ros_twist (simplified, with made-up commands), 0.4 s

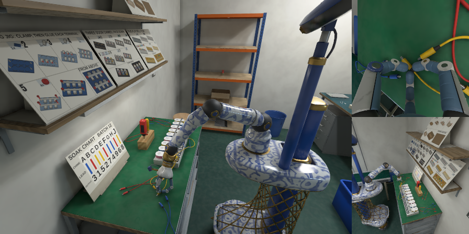R 564 321 5, 12 50 -86, -20 -83 -51, 12, tips 0 -14 132, 12 6 133, -13 6 133. Base. Camera 286 1028 837, 23 -87 -43, -97 -26 0

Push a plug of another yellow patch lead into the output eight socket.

twist: {linear: {x: 0.000, y: 0.000, z: 0.000}, angular: {x: 0.00, y: 0.00, z: 0.00}}
gripper: {position: 0.004}
thumb: {thumb_x: 0.000, thumb_y: -0.006, thumb_z: 0.000}
index: {index_x: -0.012, index_y: -0.007, index_z: 0.000}
middle: {middle_x: 0.005, middle_y: -0.003, middle_z: 0.000}
cmd_vel: {linear: {x: 0.000, y: 0.000}, angular: {z: 0.000}}
